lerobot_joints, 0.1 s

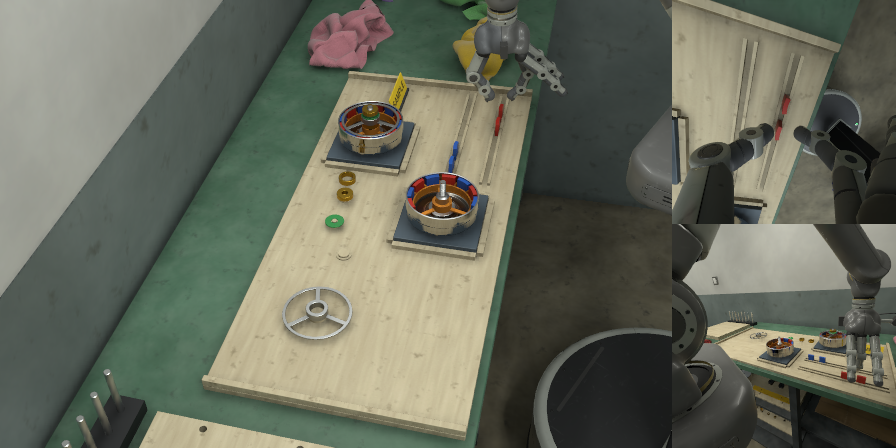R joints -25 32 -37 115 11 51 106, 528 -58 101, -5 -4 -100, -82 -57 6, 25, tips 0 -25 175, 30 124 157, 0 23 178, -30 124 157. Torso joints 807. Camera -224 1376 1174, 49 -56 -67, -78 -62 -6
{"j1.pos": -25.4, "j2.pos": 31.9, "j3.pos": -37.4, "j4.pos": 115.0, "j5.pos": 10.6, "j6.pos": 50.9, "j7.pos": 105.9, "grip.pos": 16, "thumb_x.pos": 0.0, "thumb_y.pos": -25.4, "thumb_z.pos": 175.4, "index_x.pos": 30.3, "index_y.pos": 124.4, "index_z.pos": 157.1, "middle_x.pos": 0.0, "middle_y.pos": 22.9, "middle_z.pos": 178.4, "ring_x.pos": -30.3, "ring_y.pos": 124.5, "ring_z.pos": 156.7, "t1.pos": 806.7}

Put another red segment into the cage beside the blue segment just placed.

{"j1.pos": -23.1, "j2.pos": 36.2, "j3.pos": -38.1, "j4.pos": 113.1, "j5.pos": 15.5, "j6.pos": 50.7, "j7.pos": 110.9, "grip.pos": 16, "thumb_x.pos": 0.0, "thumb_y.pos": -25.3, "thumb_z.pos": 175.3, "index_x.pos": 30.3, "index_y.pos": 123.9, "index_z.pos": 157.7, "middle_x.pos": 0.0, "middle_y.pos": 22.8, "middle_z.pos": 178.5, "ring_x.pos": -30.3, "ring_y.pos": 124.5, "ring_z.pos": 156.7, "t1.pos": 806.9}
